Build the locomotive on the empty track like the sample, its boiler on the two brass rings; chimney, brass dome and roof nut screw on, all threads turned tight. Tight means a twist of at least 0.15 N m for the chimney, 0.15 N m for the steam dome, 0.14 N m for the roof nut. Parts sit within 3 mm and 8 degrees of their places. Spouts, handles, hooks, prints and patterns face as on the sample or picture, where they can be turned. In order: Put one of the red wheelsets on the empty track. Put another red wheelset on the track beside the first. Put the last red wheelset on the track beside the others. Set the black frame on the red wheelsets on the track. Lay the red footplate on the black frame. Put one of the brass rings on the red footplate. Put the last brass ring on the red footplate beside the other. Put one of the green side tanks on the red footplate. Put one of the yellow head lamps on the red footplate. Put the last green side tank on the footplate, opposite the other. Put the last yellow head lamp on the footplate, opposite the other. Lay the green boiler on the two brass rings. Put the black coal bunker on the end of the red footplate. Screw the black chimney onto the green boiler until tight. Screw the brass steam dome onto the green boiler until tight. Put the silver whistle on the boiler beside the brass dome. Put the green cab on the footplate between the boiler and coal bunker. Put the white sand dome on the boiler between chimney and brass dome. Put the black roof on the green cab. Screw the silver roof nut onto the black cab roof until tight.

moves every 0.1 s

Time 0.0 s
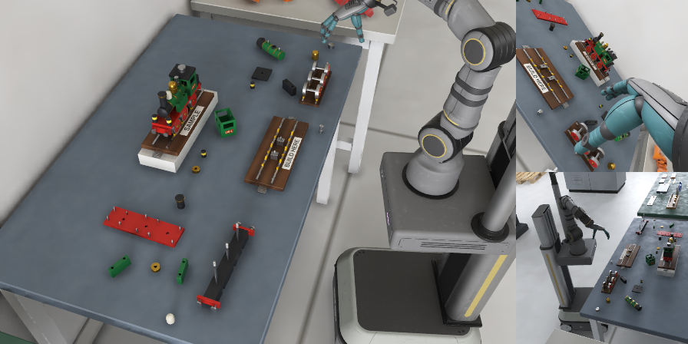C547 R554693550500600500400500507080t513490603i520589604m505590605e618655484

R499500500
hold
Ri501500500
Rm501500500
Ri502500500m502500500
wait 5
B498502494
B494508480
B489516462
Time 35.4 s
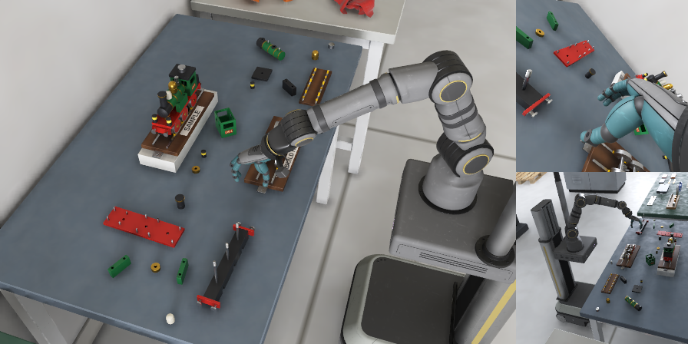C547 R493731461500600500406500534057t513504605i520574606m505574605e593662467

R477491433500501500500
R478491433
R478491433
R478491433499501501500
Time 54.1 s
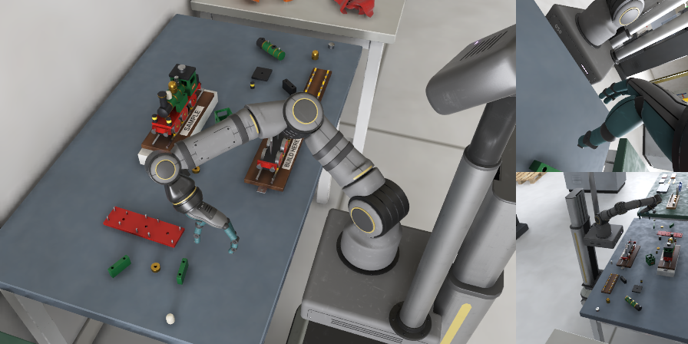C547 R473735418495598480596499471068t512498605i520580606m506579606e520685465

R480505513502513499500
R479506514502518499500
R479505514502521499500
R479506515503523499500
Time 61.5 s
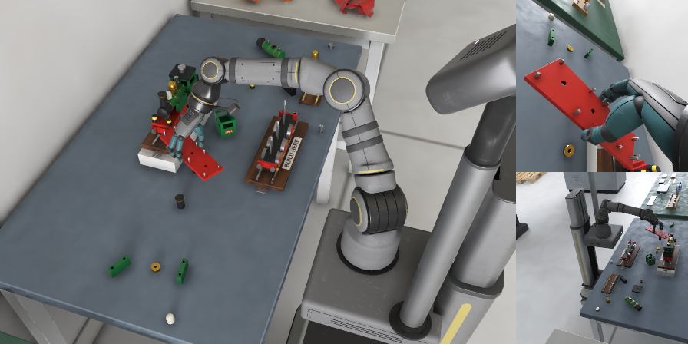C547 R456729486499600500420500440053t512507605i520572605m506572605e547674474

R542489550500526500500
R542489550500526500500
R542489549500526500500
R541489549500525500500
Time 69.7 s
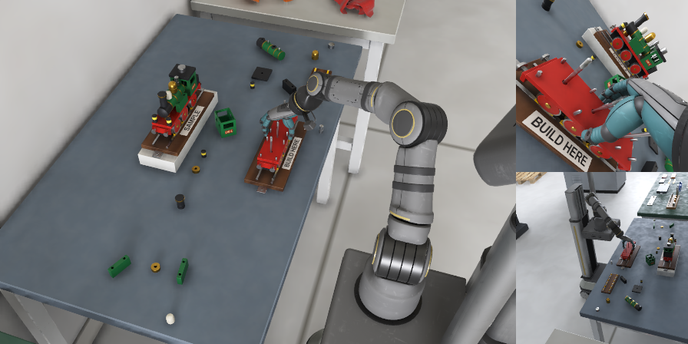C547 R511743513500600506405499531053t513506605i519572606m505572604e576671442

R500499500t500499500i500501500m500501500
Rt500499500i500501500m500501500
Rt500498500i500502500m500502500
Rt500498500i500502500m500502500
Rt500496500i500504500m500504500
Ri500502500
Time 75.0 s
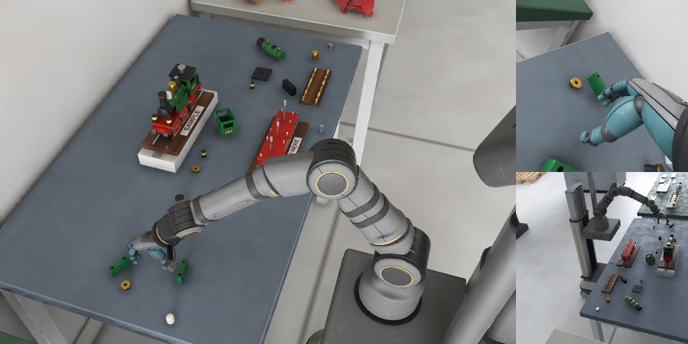C547 R434751416500600501404500529052t513506605i520572606m505571606e530669412

R464494474499480500500t500510500i500490500m500495500
R463500473500480500500t500503500i500496500m500495500
R471509479500486500500t500503500i500496500
R482517487t500499500m500499500
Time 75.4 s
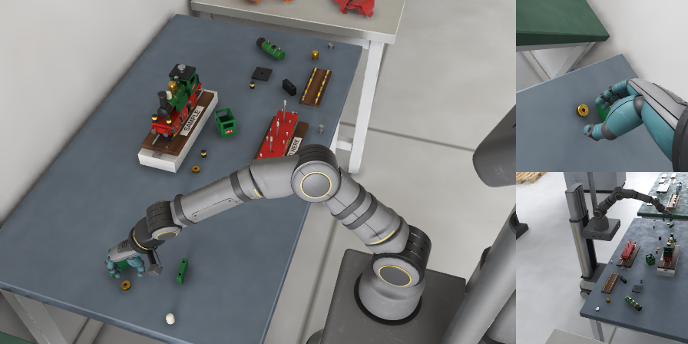C547 R423751408501600500400501509037t513514605i520564606m505563606e523677415

R492515494t500506499i500495499m500497499
Rt500502500i500499500m500499500
R499503500t500504499i500498499m500497499
R500501501t499500500i500501500m500501500
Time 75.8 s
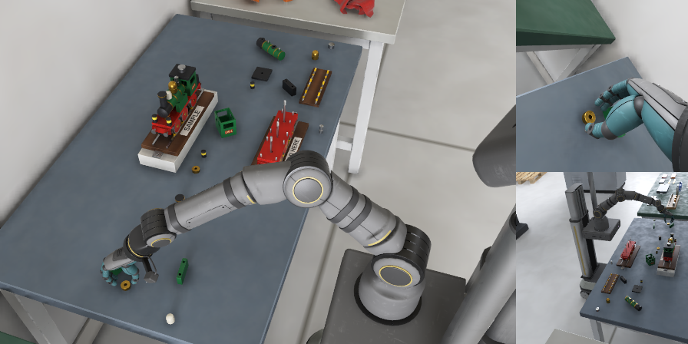C547 R421754406501600500400501506031t513517604i520561605m505561605e520680415

Rt499500500m500501500
Rt500499500
R500503501
R500508500
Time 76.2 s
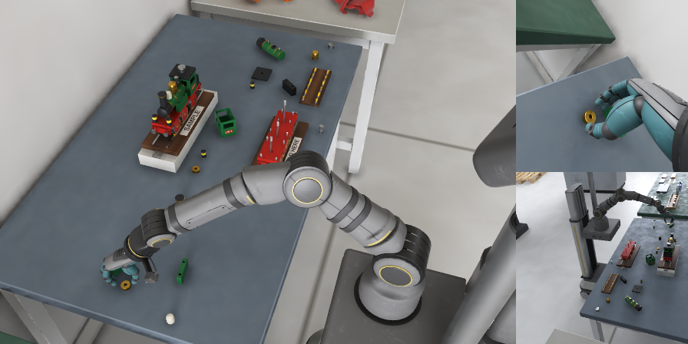C547 R421755407500600500400500506032t512517604i520561605m505562605e520680415

R500513500
R500515500
R501512501
R501507501
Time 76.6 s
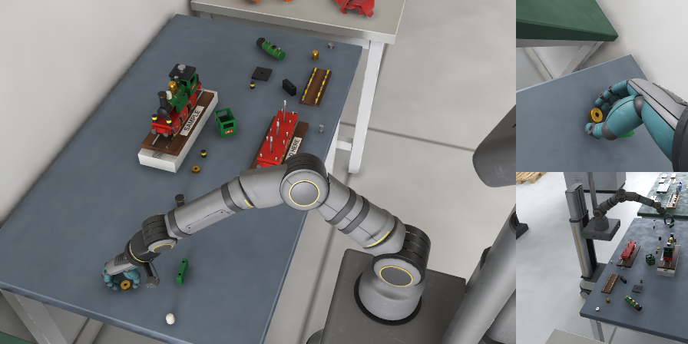C547 R421759406500600500400500506032t512517604i520561605m505562605e519681415

hold
R501503501500500500500
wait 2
R500502501t500502500i500498500m500497500
R500501501t500504500i500495500m500495500
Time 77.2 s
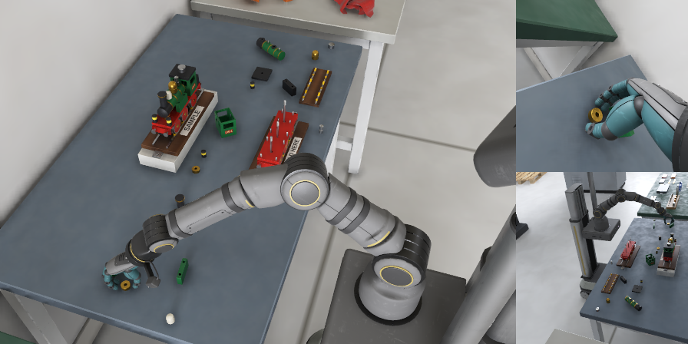C547 R421759406500600500400500506031t513517604i520561605m505561605e519681415

hold
Rt500504500i500495500m500495500
Rt500503500i500495500m500495500
Rt500503500i500495500m500495500
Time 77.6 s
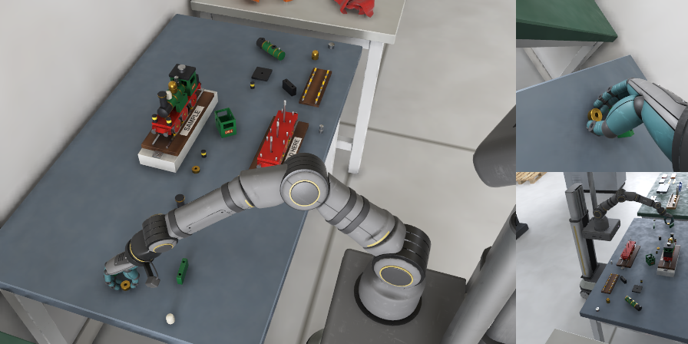C547 R421759406500600500400500506021t513522604i520556606m505554605e519681415

Rt500503500i500494500m500495500
Rt500504500i500494500m500495500
Rt500499500i500494500m500500499
Ri500493499m500501499
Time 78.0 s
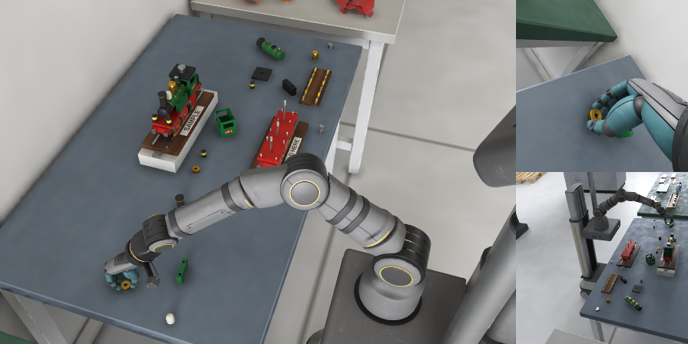C547 R421759406499600500400499506017t513521605i520552606m505552605e519681415

Rt500504499i500497499m500497499
R502500501t501510498i499497498m500495499
R503491502t502515497i499496498m500493498
R506482506t501513497m500495498
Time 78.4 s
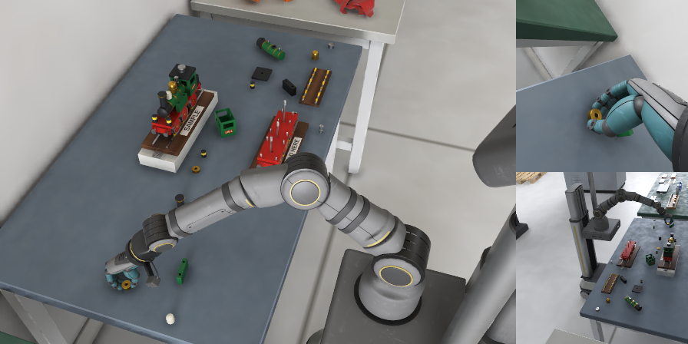C547 R421758407500600500400500506015t513523604i521551605m506551605e519681415

R517476518500501500500
R530477532500503500500t501511497i498494498m499494498
R540479543500505500500
R545480548500507500500
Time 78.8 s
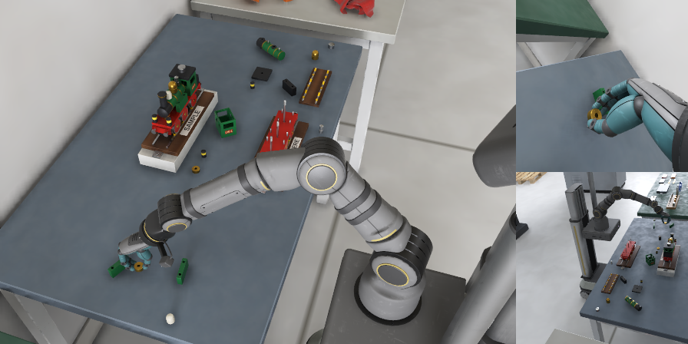C547 R428752414500600500400500509014t513523604i520551605m505551605e527674418

R547481550500509500500
R548481551500509500500
R549482551500509499500
R548482551500509499500
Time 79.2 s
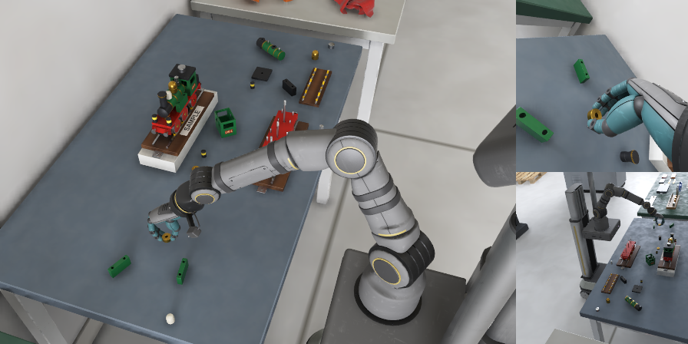C547 R445745432499600500402499519014t513523604i520551605m505550605e540666421

R548482551500509499500e540485504
R548482551500510499500
R548482551500510500500
R548482551500510500500
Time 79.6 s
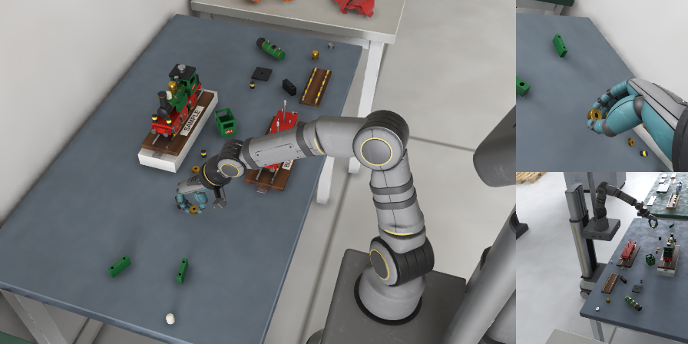C547 R460739448499600500405499530014t513523604i520551605m505550605e553661421

R548482551500509500500
R548482551500509499500
R548482551500509499500
R548482551500510499500
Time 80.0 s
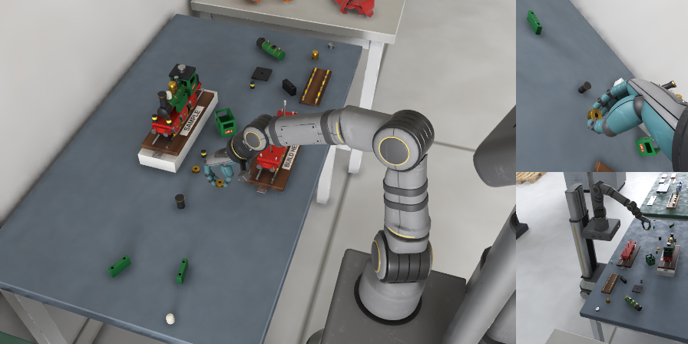C547 R476734464500600500408500539014t513523604i520551605m505550605e562658418

R548482551500510500500
R547482551500509500500
R548482551500509500500
R547482551500509500500
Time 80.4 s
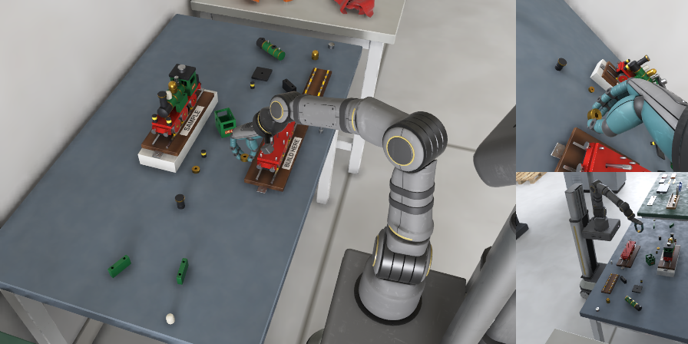C547 R491728480500600500412500548014t513523604i520551605m505550605e566657416

R547482550500508500500t500511497i500495498m500494497e514502508
R545484548500507500500
R536493538
R525502526
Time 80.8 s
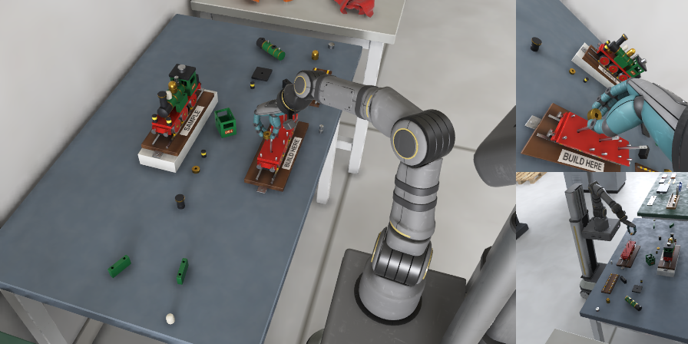C547 R503724493499600500416499554014t513523604i521551605m505550605e570658419

R513505514
hold
hold
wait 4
R499500500
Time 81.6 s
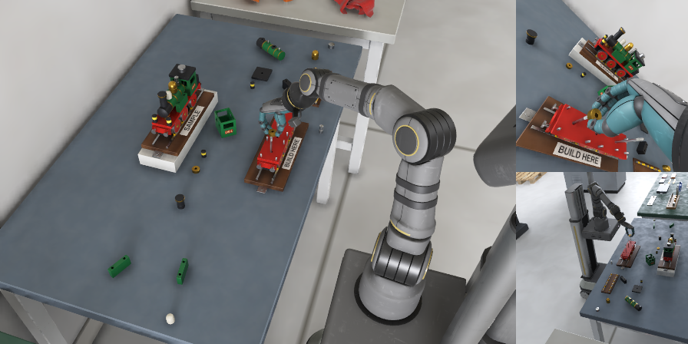C547 R506725497499600500416499555014t513523604i521551605m505550605e572659421

R499501499
hold
hold
R499500500
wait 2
R498500501500500499500
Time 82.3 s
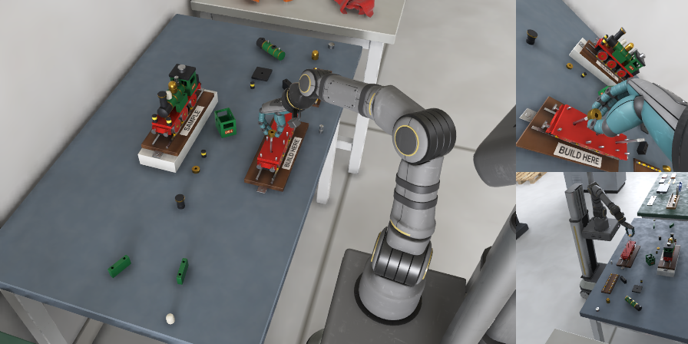C547 R506725497499600500416499555014t513523604i521551605m505550605e572659421

R498500501500500498500
R498502501
R498504501
R499506501
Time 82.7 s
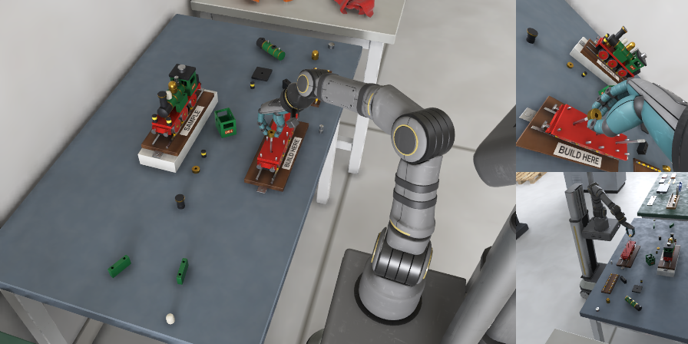C547 R506726497501600500416501555014t513523604i521551605m505550605e571659422

R499508500
R500511500
R500514500
R500516500
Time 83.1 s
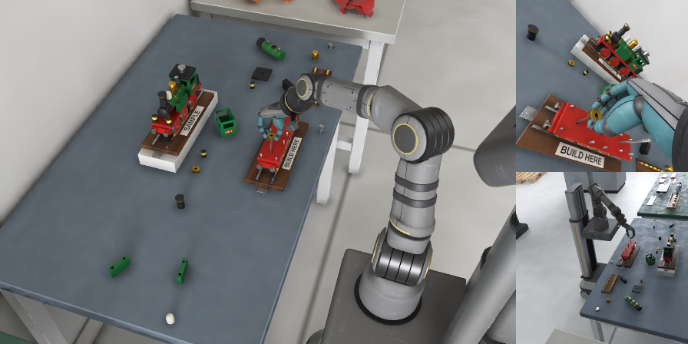C547 R506729497501600500416501555014t513523604i521551605m505550605e571659423

R499517500
R499517500i499496499m500493497
R499518500
R500518500
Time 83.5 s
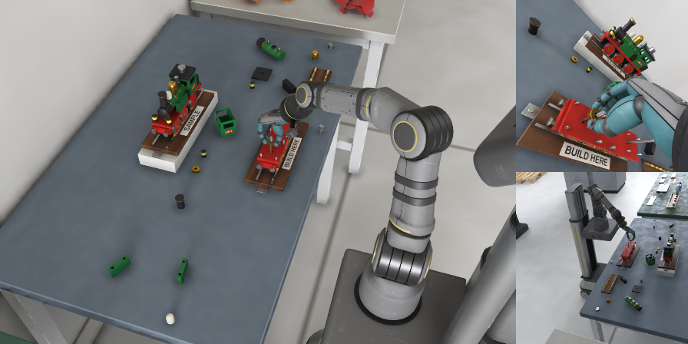C547 R506735497501600500416501555014t513523604i521551605m506550605e572660425

R500518500
R500516500
R499513500
R499508500
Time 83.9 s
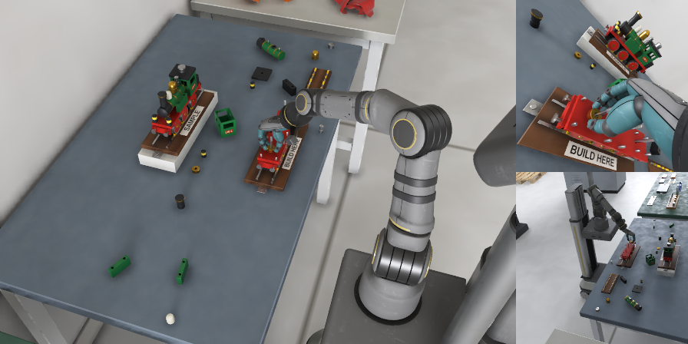C547 R506740497501600500416501555014t513523604i521551605m506550605e572661428

Rt500509497m499494497
hold
Ri499496499
R500500500t501510498
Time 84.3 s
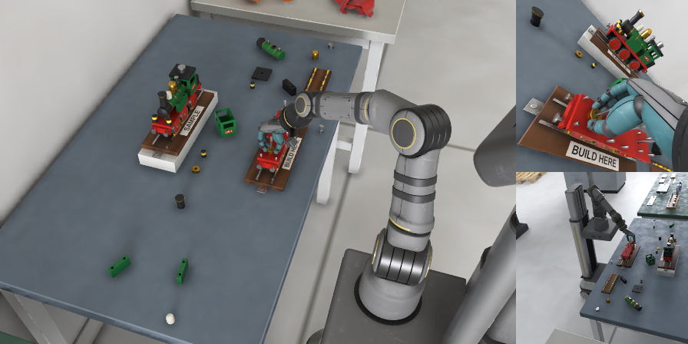C547 R506741497501600500416501555015t513523604i521551605m505550605e572662428

hold
Rt500505499i499498500m500497499
Rt499500500i500500499m500499500
R500499500t500499500i500501500m500501500
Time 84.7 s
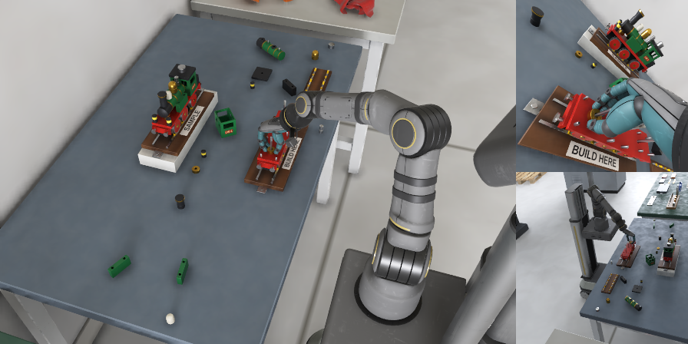C547 R506741497501600500416501555016t513522604i520551606m505550605e572662428

Rt500498500i500502500m500502500
Rt500498499i500502500m500502499
Rt500497500i500503500m500503500
Rt500496500i500507500m500507500
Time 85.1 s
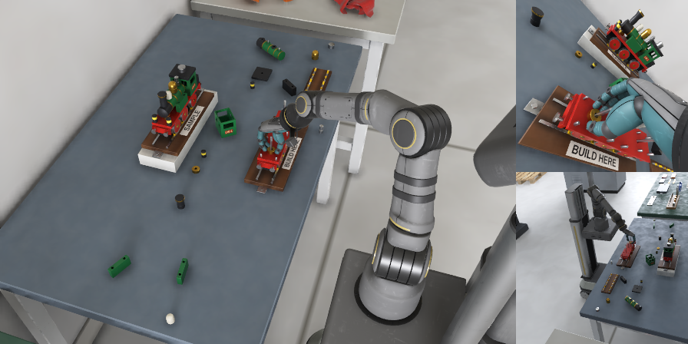C547 R506741497501600500416501555020t513520604i520553605m505553605e572662428

Rt500499500
Rm500505500
hold
R499494500
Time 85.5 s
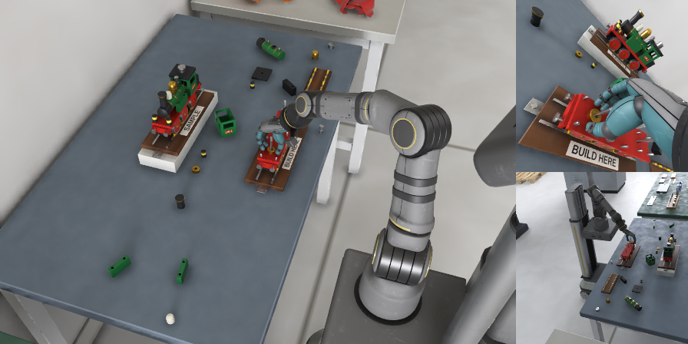C547 R506741497501600500416501555028t513518604i520560605m505559605e572662428

R499484500
R499471500
R498460500
R490459500500501500500
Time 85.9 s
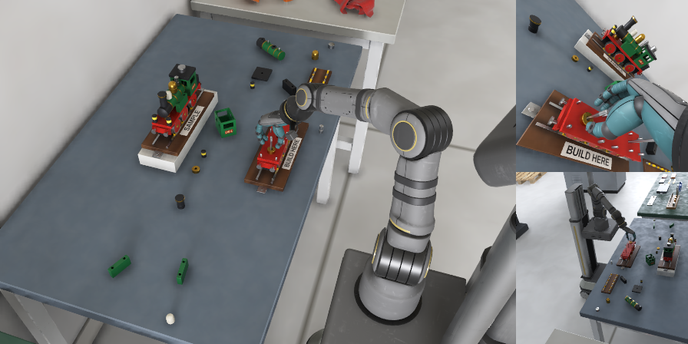C547 R506734497501600500416501555028t513519604i520560605m505560605e571660425

R475464500500502500500
R459480500500504500500
R446499500500507500500
R439516499500509500500
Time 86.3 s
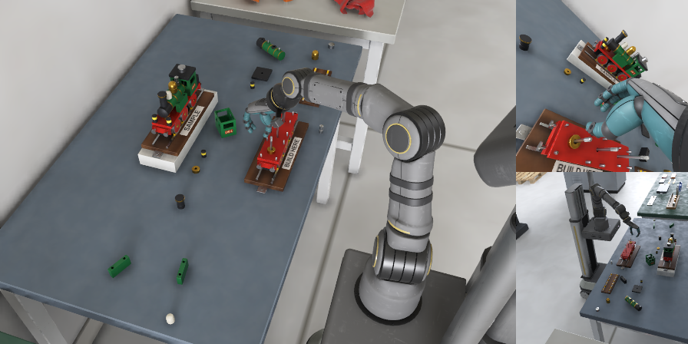C547 R496725497501600500418501558028t513519604i520560605m505560605e567661426

R435525499500511501500
R434529499500512501500
R433530499500512501500
R435532499501511501500
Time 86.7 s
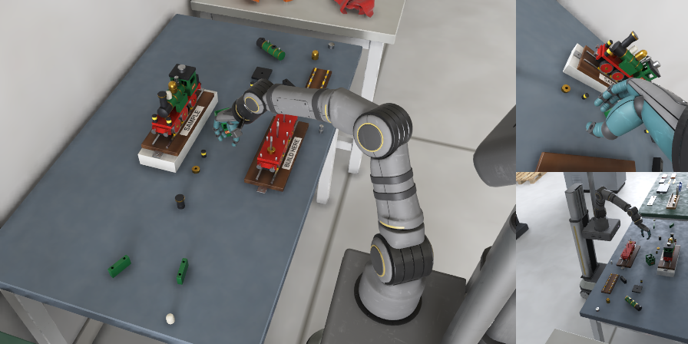C547 R475734497501600499426501567028t513519604i520560605m505560605e554666433

R438533499501511501500
R447536499501509501500e455531511
R460539499
R474539499
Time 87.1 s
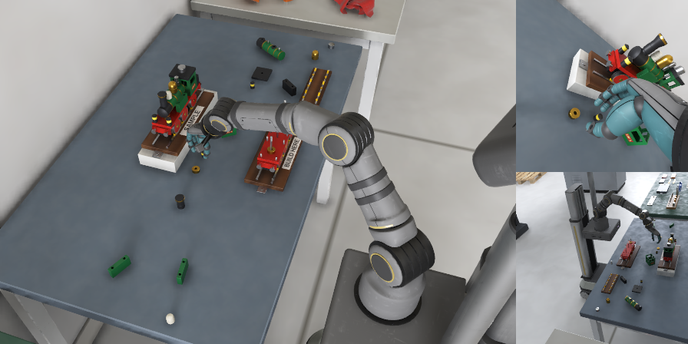C547 R458744496500600499433501575028t513519604i520560605m505560605e539676437

R487536500
R494527500
hold
R500507500
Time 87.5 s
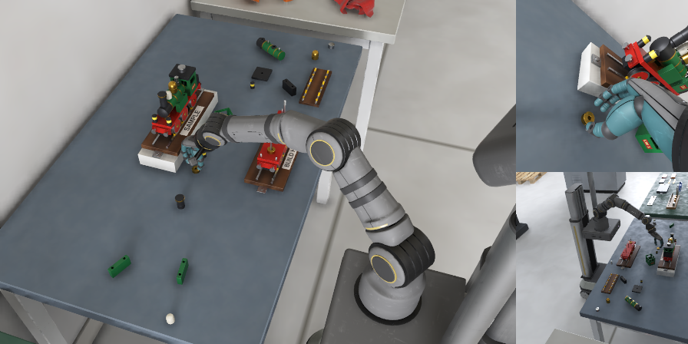C547 R454754496500600500434500575028t513519604i520560605m505560605e535680438

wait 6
R501500500
hold
hold
hold
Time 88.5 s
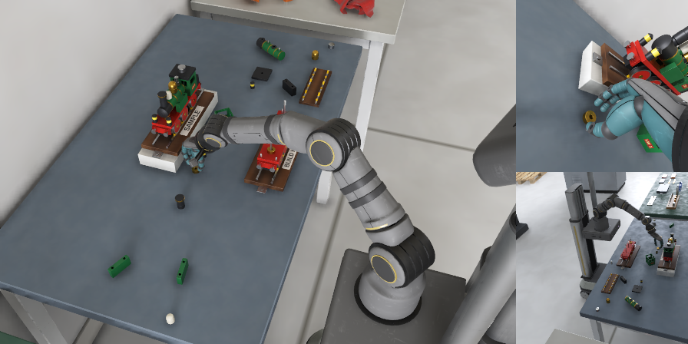C547 R454755496500600500434500575028t513519604i520560605m505560605e535680438

R500505501t500498501i500502500m500502501
R500511500
R500515500t500499500m500501500
R500514500
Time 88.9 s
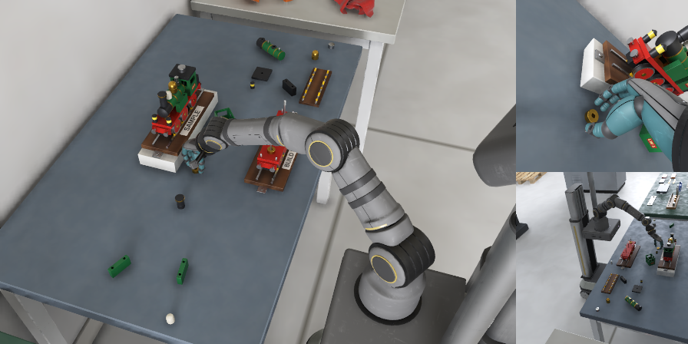C547 R454757496500600500434500575032t512517605i520562605m505561606e534681438

R500510500
hold
hold
hold
R500502500t500505500i500495500m500495500
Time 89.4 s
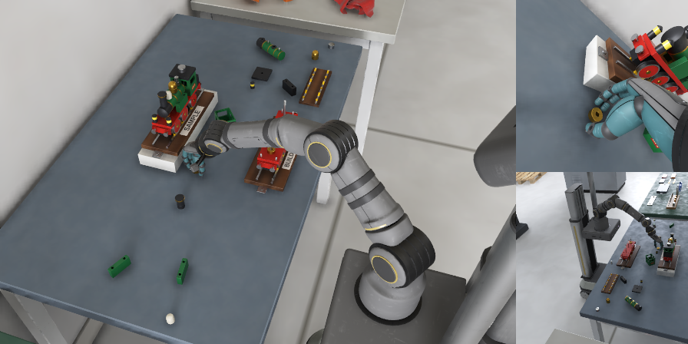C547 R454759496499600500434500575031t512517604i520562605m505561605e534682438

R500501500
Ri500494500
Rt500504500i499494500m500495500
Rt500504500i499494500
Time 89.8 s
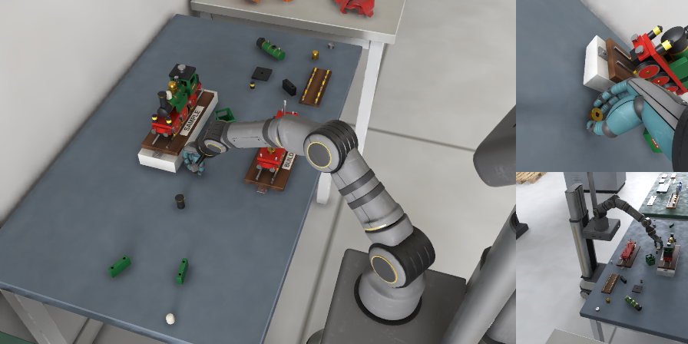C547 R454759496500600500434500575022t513522604i520557606m505556605e534682438

R501501501i500494500m500495500
R501501501500500499500t500499500i500493499m501500500
Ri500493500
Rt500503499i499498499m500498499
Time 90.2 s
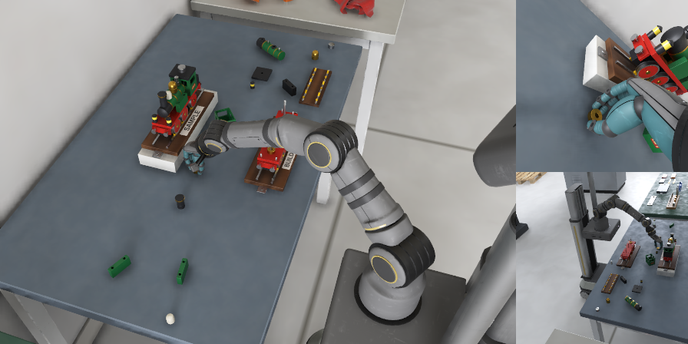C547 R454759497500600500434500575018t512521605i521551606m506554605e534682438

Rt501509498i499498499m500496499
Rt502513497i499496498m499494498
R501499500
R503490500i499495498
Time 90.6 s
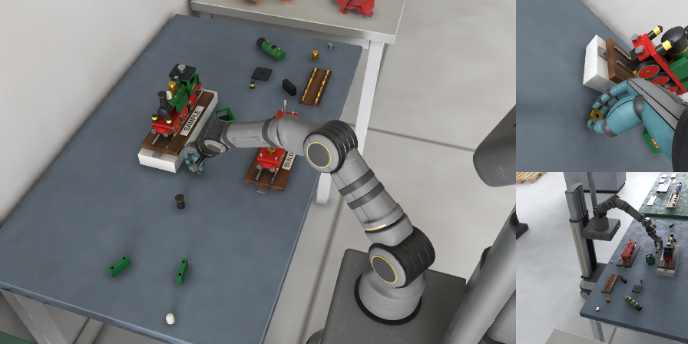C547 R454759496500600500434500575015t513524604i520552606m505552605e534682438

R507480502500501500500t501510497
R521471506500506500500t500509498
R535467509500512500500t500507499i499496499m500496499
R547467512500518500500
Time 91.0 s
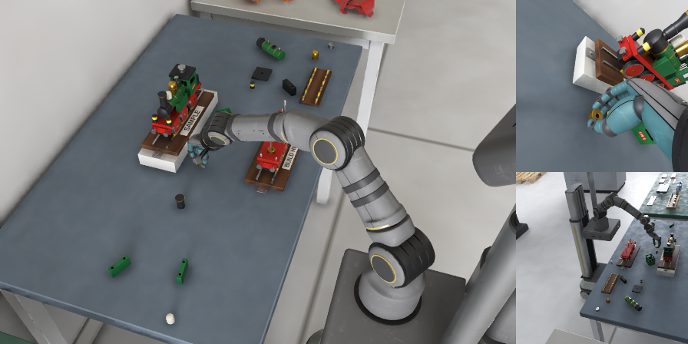C547 R459752498500600500438500578015t513524604i520551605m505552605e538677436

R553467513500522500500
R555468514500524500500t500508498
R556468514500525500500t500510497m500496498
R556468515500525500500t501511497i499495499m500495498
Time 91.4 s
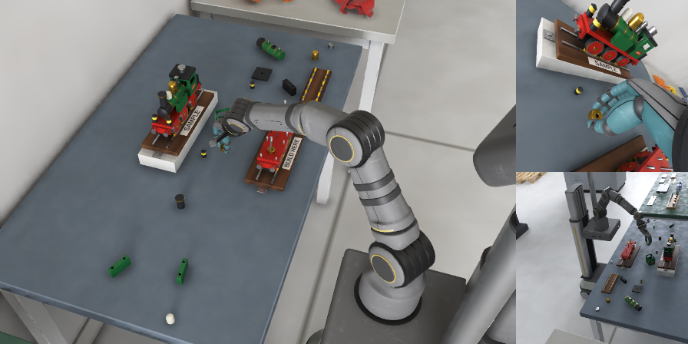C547 R474743501500600500456500590016t512524605i520551605m505552605e544668430

R556468515500525500500
R556468515500525499500t501510497
R556468514500525499500
R555468514500524499500
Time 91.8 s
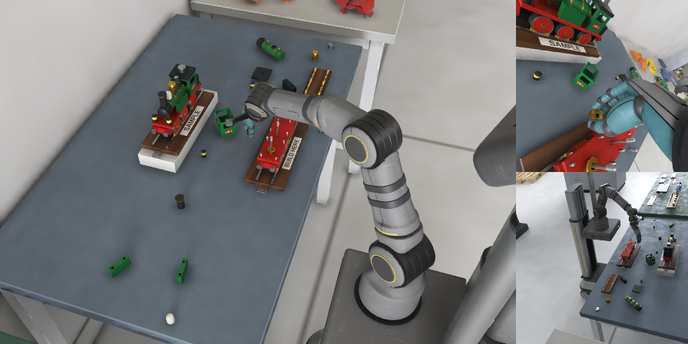C547 R494732507500600501485499599015t512524604i520552606m505553605e550663424

R552471513500522500500
R542482511500516500500
R531493508
R517500505
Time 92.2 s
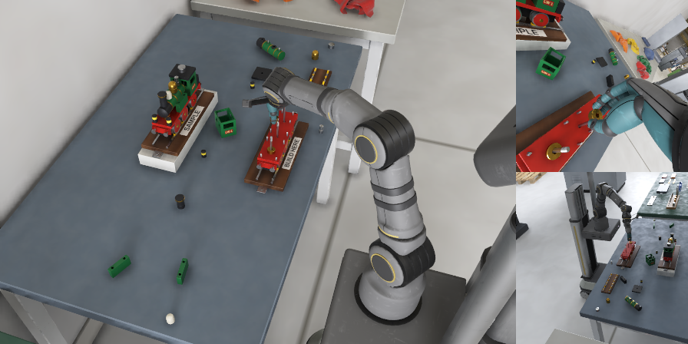C547 R509725510500600501505500600015t512524604i520552606m505553605e554660421

hold
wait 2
R500500500
hold
R499502500
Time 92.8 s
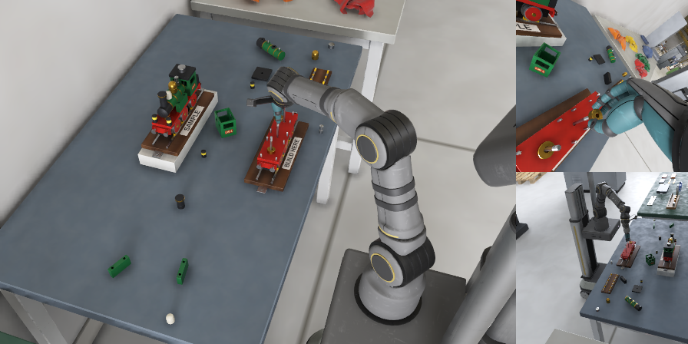C547 R511725511500600501506499600015t512524604i520552606m505553605e555660421

R499504501
R498506501
R499507501
R499509500
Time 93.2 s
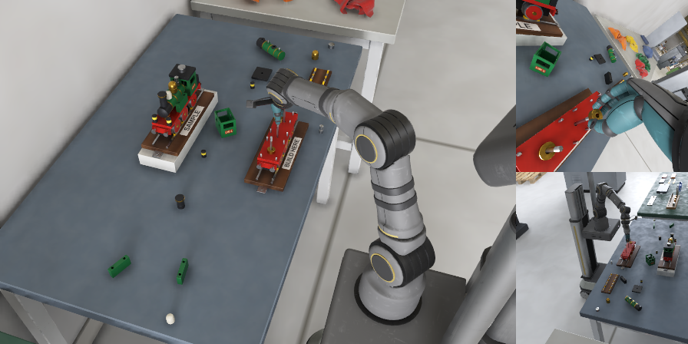C547 R511726511500600501506499600015t512524604i520552606m505553605e554661421

R500512500
R500515500
R500517500e500502506
R500518500
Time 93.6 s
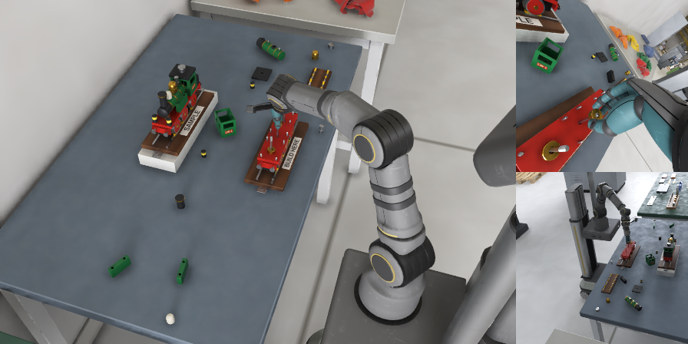C547 R511731511500600501506499600015t512524604i520552606m505553605e554661422

R500518500t500510497m500494497
R499517500
R500518500
R500517500
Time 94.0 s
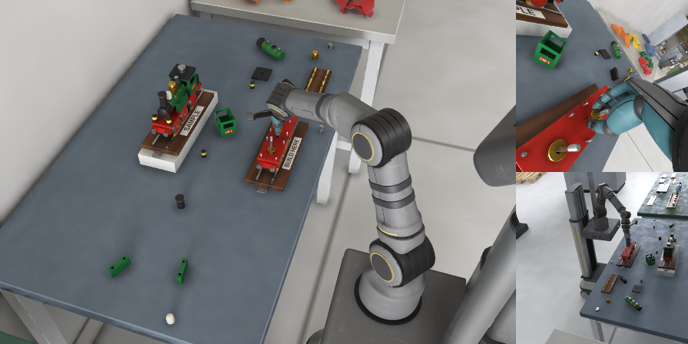C547 R511737511500600501505499600015t512524604i520551606m505552605e553662424

R500515500
R499511500
hold
R500503500
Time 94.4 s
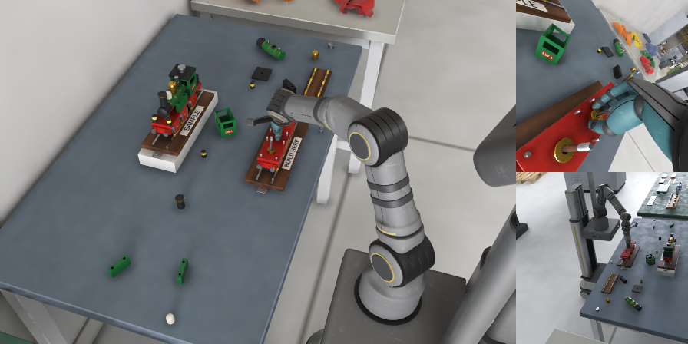C547 R510741511500600501506499600015t512524604i520551606m505552605e552663425

hold
hold
Rt501508498i500496498m500496498
Rt500503500i500499500m500499500
